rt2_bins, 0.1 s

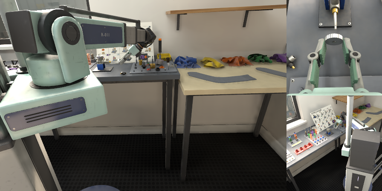R 407 457 904, -67 38 -64, 48 88 2, 32. Base. Camera 68 -543 1161, 39 81 -44, 89 -45 -5

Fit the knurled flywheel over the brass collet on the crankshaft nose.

0 126 129 127 129 130 128 197 128 128 128
